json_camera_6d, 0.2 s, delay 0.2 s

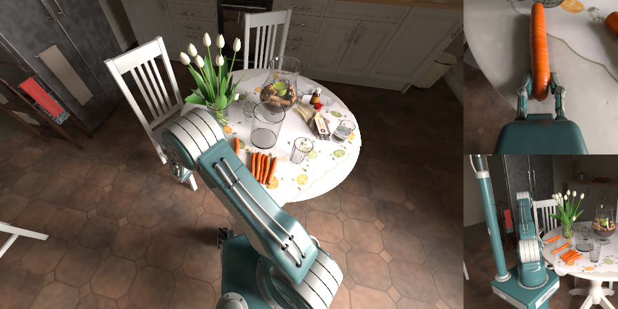R -146 -9 865, 21 -35 91, 97 21 -14, 26. Base. Camera 721, 0 -57 -82
{"arm": {"position": [-0.146, -0.009, 0.865], "rotation": [0.141, -0.914, -0.380, 0.967, 0.209, -0.144], "gripper": 0.026}, "base": [0.000, 0.000, 0.000]}

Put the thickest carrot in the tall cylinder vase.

{"arm": {"position": [-0.142, -0.021, 0.833], "rotation": [0.141, -0.925, -0.354, 0.965, 0.208, -0.161], "gripper": 0.000}, "base": [0.000, 0.000, 0.000]}
